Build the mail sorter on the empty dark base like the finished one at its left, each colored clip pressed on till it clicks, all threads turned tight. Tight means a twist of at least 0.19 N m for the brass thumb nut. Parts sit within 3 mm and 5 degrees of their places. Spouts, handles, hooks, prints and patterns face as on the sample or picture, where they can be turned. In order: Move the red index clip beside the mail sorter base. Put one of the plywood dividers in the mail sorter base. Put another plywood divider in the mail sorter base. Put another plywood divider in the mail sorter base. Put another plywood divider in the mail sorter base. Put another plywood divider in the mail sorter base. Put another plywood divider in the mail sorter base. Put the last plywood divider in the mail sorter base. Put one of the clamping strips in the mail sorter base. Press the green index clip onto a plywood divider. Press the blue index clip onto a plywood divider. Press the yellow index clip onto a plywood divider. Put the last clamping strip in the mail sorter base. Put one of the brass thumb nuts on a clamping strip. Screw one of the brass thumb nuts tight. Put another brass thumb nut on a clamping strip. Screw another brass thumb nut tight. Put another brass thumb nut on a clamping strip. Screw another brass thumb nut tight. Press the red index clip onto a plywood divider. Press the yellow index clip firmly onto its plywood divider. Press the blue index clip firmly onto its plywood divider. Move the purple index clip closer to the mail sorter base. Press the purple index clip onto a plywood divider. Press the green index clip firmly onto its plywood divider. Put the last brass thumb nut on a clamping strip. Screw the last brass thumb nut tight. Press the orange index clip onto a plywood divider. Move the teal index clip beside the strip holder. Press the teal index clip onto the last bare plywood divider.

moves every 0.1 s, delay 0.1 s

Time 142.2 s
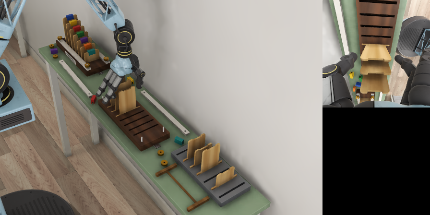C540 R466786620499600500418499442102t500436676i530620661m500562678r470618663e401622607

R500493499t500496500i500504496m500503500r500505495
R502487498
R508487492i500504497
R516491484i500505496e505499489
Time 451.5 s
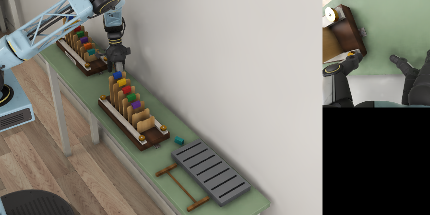C540 R457810672508596475477527594070t500453676i530625656m500547678r470625657e452669601

R513500489t500497500
Rt500494500
R500500498t500493500
Rt500493501
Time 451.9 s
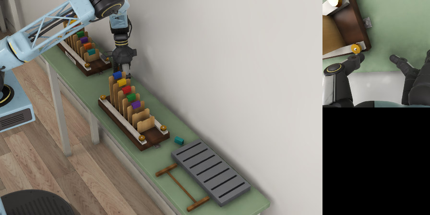C540 R462810669508597475476526593068t500456675i530625656m500547678r470625657e453670598

Rt500492501
Rt500492501
Rt500492501
Rt500492500
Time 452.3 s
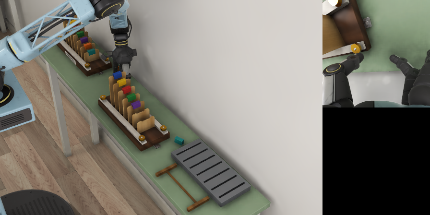C540 R462810669508597475475526593070t500453676i530625656m500547678r470625657e453670598

Rt500492500
Rt500492500
hold
hold
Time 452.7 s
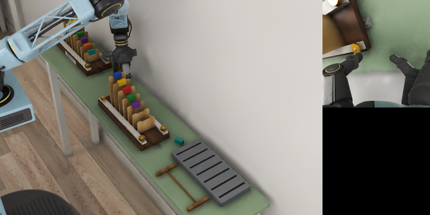C540 R462810669508597475475526593073t500451676i530625656m500547678r470625657e453670598

R499500490
R498500482
R493500478
R487500480
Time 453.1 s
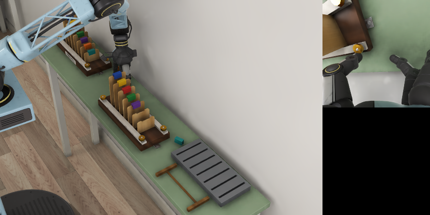C540 R462810665509597475474526593074t500450676i530625656m500547678r470625657e452667595

R488501488
R495500495t500500499
Rt500504500
Rt500505500
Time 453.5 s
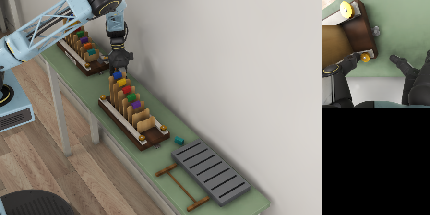C540 R458810661508597475475526593079t500445676i530625656m500547678r470625657e452665594

R499500500t500505500
R492500501t500505500
R485500502e499499503
R482500507t500506500
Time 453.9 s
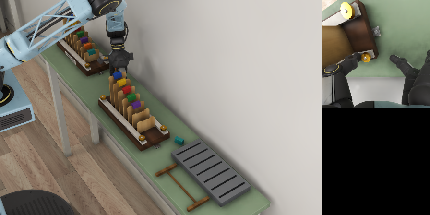C540 R458810661508596475476526593077t500447676i530625656m500547678r470625657e451665594

R484500512
R491500510t500507500
R496500506t500509500
Rt500508499
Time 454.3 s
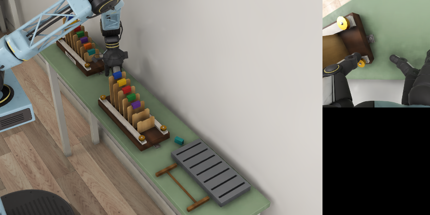C540 R451810664508596475476526593076t500448676i530625656m500547678r470625657e451665597

Rt500508499
R501499502
R501494502t500507499
R501489501501500500500
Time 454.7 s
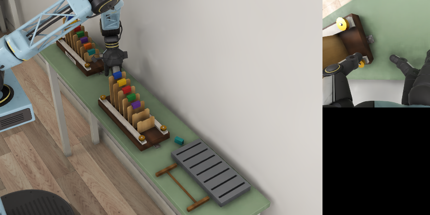C540 R451810664508596475476526593073t500450676i530625656m500547678r470625657e450665597

R502489500501505499500
R503493497502510499500t500502497m500498498
R505497495503514498500t500502492m500495493e500496489
R506499493504517498500t500504488m500492488
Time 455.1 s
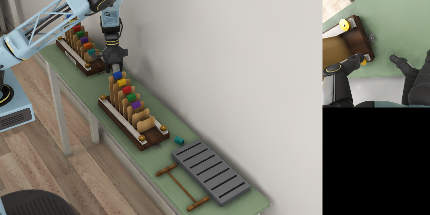C540 R452807664507597477485524596066t500457674i530625656m500546677r470625657e449662594

R505501493504518498500t500507485m500490485
R505501494504518498500t500509489m500490488
R504501493504519497500m500490493
R505500492504519497500m500497497
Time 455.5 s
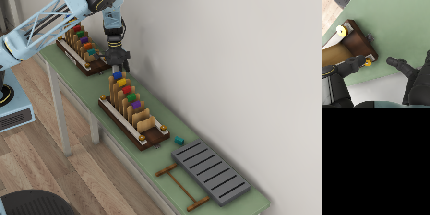C540 R454807661505598481511519598044t500465659i530625656m500533661r470625657e448659591

R505500494505518497500t500502499m500497499e499494490
R505501494505518498500t500502501m500497500
R505501493504518498500t500496506i500497503m500491497r500499501
R505501493504518498500t500502501i500500501m500499500r500500499
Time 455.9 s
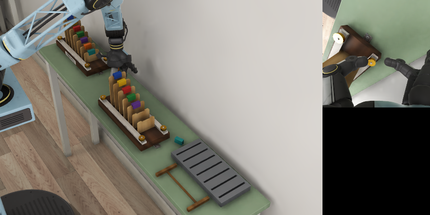C540 R456807659504599486537511592036t500469657i530625656m500529660r470625657e447656587

R504500494504518497500t500504499i500499501m500497499r500499500
R505500493504518497500t500503498i500501499m500503502r500501499
R505501494504518498500r500505496e496493494
R505501494504518498500r500505496e496494494
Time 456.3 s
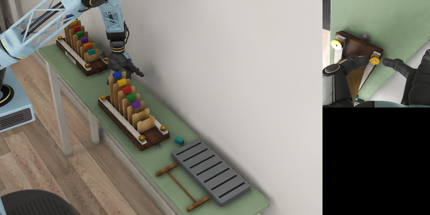C540 R458807656505599491560505580032t500470658i530623659m500526659r470621661e445653586

R505502494504516498500e496494496
R503503495503513498500e496495499
R501507498502508498500e500500503
R501511499501504499500e503504505
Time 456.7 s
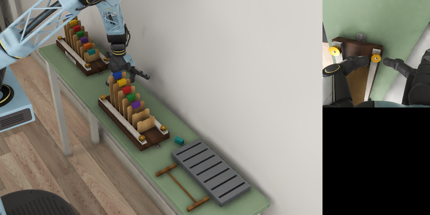C540 R460809654506600495575499566034t500470658i530623659m500527660r470624658e444651585

R500508499
hold
R499500500
Rt500502500i500502498m500498500
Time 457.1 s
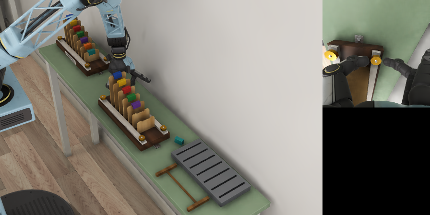C540 R460811654506600495577498564034t500470658i530623659m500527660r470623658e445652586

Rt500505500m500495500
hold
Rt500504500m500495500
Rt500503500m500495500
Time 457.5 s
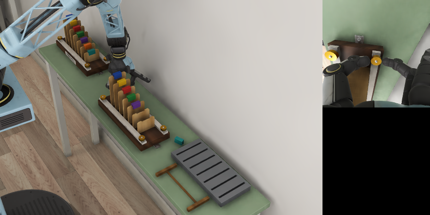C540 R460811654506600495577498564026t500474658i530622659m500523660r470623658e445652586

Rt500503500m500495500
Rt500503500m500500499
Rt500502498i500502498m500494497r500501499
Rt500509495i500499501m500482491r500498502
Rt500515491i500495504m500472483r500494505
Rt500517490i500492506m500470481r500491507
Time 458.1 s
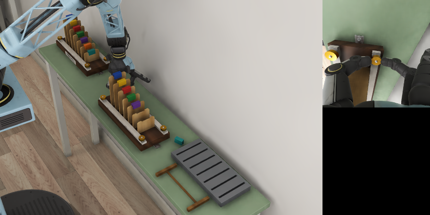C540 R460811654506600495577498564020t500477657i530622660m500520660r470623659e445652586

Rt500518490i500491507m500470481r500491507
Ri500492506r500493505
Rt500518490i500492505r500497502
R500499500500501500500i500493504
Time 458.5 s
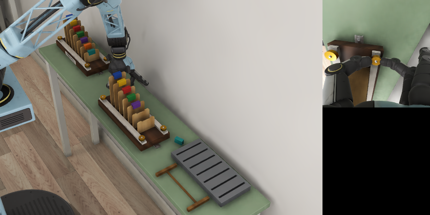C540 R460811654506600495577499564018t500478657i530612668m500519659r470608670e445652586

R500499500500512500500i500495503r500501499
R500499500501523499500i500493504
R500499500501529499500i500493504m500470481e493495509
R500500500500529499500
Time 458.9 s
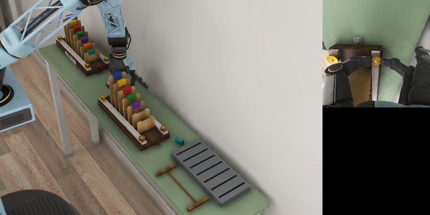C540 R460811654505600494586499551017t500478657i530605672m500519660r470604673e444652588

R500500500500519500500
Ri500497501
hold
hold
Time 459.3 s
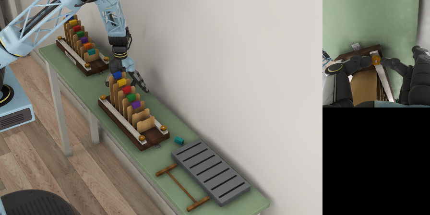C540 R460811654503600493596499527017t500478657i530599675m500519660r470603673e443651590

R500500500500513499500i500497501
R500500500500526499500e495497507
R501500500500532500500
R501500500501530500500
